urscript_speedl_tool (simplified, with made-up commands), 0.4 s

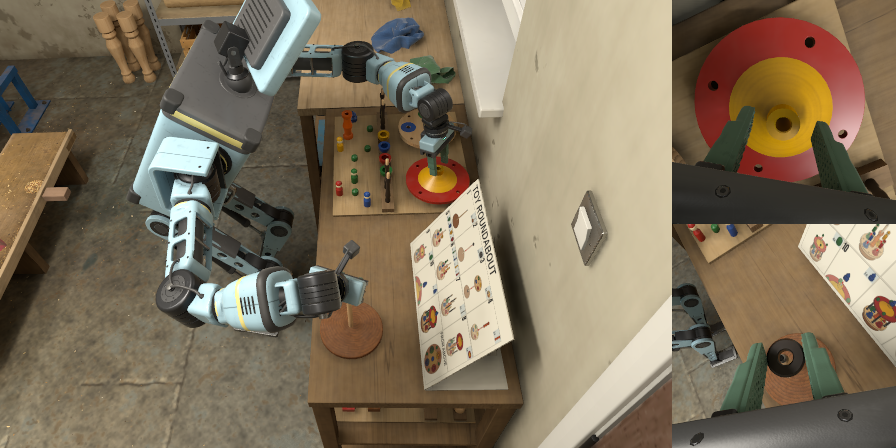R -31 944 594, 24 76 60, 93 1 -38, 33. L 233 1094 1071, 13 99 -11, -61 -1 -79, 52. Base. Camera 1190, -5 78 62, 100 6 0

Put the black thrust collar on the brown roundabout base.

right: speedl(in_tool([0.000, 0.000, 0.000, 0.00, 0.00, 0.00]), a=5)
right: rq_move(255)
left: speedl(in_tool([0.005, -0.026, -0.145, 0.00, 0.00, 0.00]), a=5)
left: rq_move(133)
set_base([0.000, 0.000, 0.000])
